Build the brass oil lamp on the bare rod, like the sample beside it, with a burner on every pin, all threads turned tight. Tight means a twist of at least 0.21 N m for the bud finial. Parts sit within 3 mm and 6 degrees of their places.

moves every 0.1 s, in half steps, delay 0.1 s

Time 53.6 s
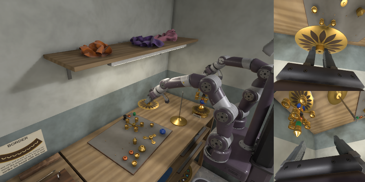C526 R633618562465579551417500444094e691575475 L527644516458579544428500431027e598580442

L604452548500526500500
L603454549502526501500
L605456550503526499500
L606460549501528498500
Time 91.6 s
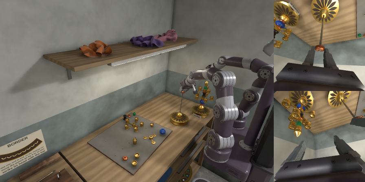C526 R633618562465579551417500444094e691575475 L594638545489578561402500482031e612576445

hold
L498500499498500499500
hold
hold
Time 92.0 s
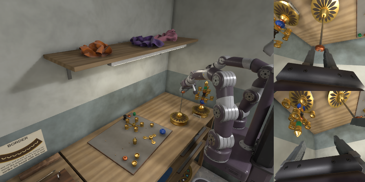C526 R633618562465579551417500444094e691575475 L594638546489578561402500482031e612576445

hold
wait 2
L498500496498500499500
L495500497
hold
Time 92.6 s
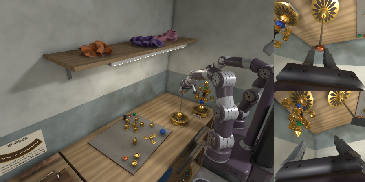C526 R633618562465579551417500444094e691575475 L593638545490579560402501482031e612576445

hold
L503498499
L507498500
hold
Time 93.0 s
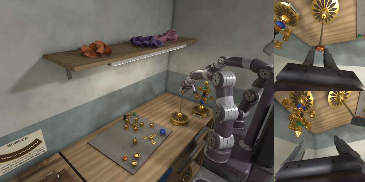C526 R633618562465579551417500444094e691575475 L594638545489579560402500482031e612576445

hold
L501500498
L499504497
hold
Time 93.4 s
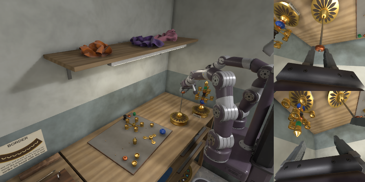C526 R633618562465579551417500444094e691575475 L594639545489579560402500482031e612576445

hold
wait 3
L499500497
hold
hold
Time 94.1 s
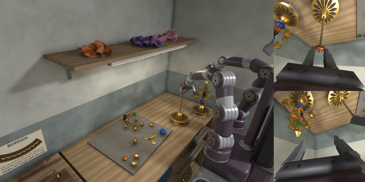C526 R633618562465579551417500444094e691575475 L594639545489579560402500482031e612576445

hold
L499518497
L499540497
L499566497
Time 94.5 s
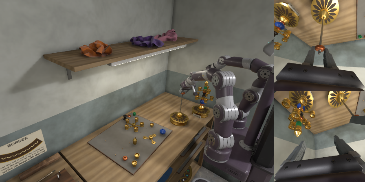C526 R633618562465579551417500444094e691575475 L594643545489579561402500482031e612576446

L499580497
L499590497
L500592496
L500594496
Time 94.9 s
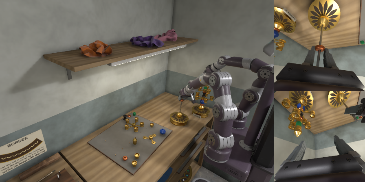C526 R633618562465579551417500444094e691575475 L594661545489579561402500482031e610580453

L500592496
L500586496
L499574494
L499554494
